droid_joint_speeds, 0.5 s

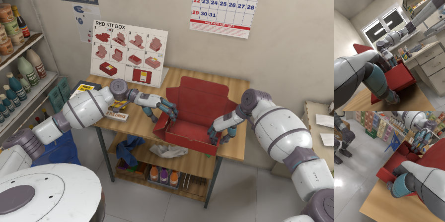R joints 128 54 -96 83 116 -76 -67, 778 -325 851, 0 -20 -98, -5 98 -20, 5, tips 30 73 141, 30 99 154, 6 97 155. L joints 95 31 -57 81 131 -56 -69, 796 -56 888, -2 -67 -74, 3 74 -67, 78, tips 21 3 153, 30 -96 155, 6 -95 155. Torso joints 299. Base. Camera 75 -253 1720, 67 18 -72, 28 -96 2

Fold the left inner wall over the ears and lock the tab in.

[0.00, 0.00, 0.00, 0.00, 0.00, 0.00, 0.00, 1.00, 0.000, 0.000, 0.000, 0.000, 0.000, 0.000, 0.000, 0.000, 0.000, -0.04, 0.00, 0.04, -0.01, 0.04, -0.01, -0.04, 0.41, 0.000, -0.003, 0.000, 0.000, 0.005, 0.000, 0.000, 0.005, -0.001, 0.000, 0.000, 0.000, 0.000]
